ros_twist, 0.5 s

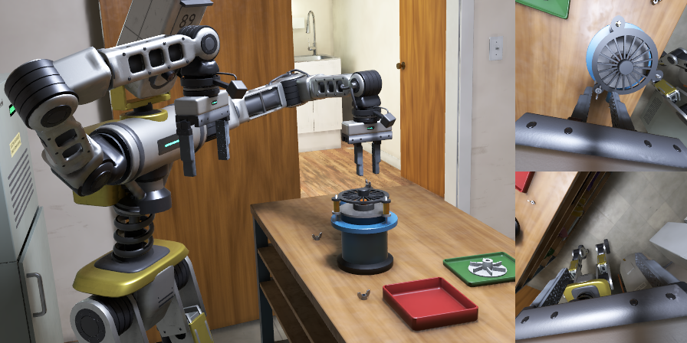R 295 -170 1224, 0 0 -100, 0 -100 0, 110. L 436 339 1084, 0 0 -100, -77 -64 0, 30. Base. Camera 894 -1154 1497, -44 86 -25, 90 44 -6

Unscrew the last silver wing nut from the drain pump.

right_twist: {linear: {x: 0.000, y: 0.000, z: 0.000}, angular: {x: 0.00, y: 0.00, z: 0.00}}
right_gripper: {position: 0.110}
left_twist: {linear: {x: -0.004, y: 0.013, z: -0.012}, angular: {x: 0.00, y: 0.00, z: -0.06}}
left_gripper: {position: 0.030}
cmd_vel: {linear: {x: 0.000, y: 0.000}, angular: {z: 0.000}}
